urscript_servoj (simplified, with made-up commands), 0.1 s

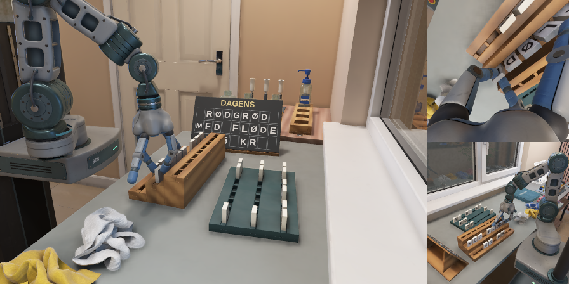R joints 61 -83 -3 139 5 39 24, 396 -66 97, 10 -3 -99, 99 -9 10, 8, tips 0 -12 158, 126 0 136, 0 14 159, -126 0 136. Torso joints 523. Base. Camera 718 -806 449, -21 92 -33, 97 23 1
servoj([1.0636, -1.4512, -0.0569, 2.4338, 0.0833, 0.6801, 0.4209])
rq_move(242)
set_thumb([0.000, -0.012, 0.158])
set_index([0.126, 0.000, 0.136])
set_middle([0.000, 0.014, 0.159])
set_ring([-0.126, 0.000, 0.136])
set_torso([0.523])
set_base([0.000, 0.000, 0.0000])

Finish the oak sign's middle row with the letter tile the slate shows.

servoj([1.0622, -1.4540, -0.0826, 2.4223, 0.0858, 0.7173, 0.4211])
rq_move(237)
set_thumb([0.000, -0.014, 0.157])
set_middle([0.000, 0.017, 0.159])
set_base([0.000, 0.000, 0.0003])
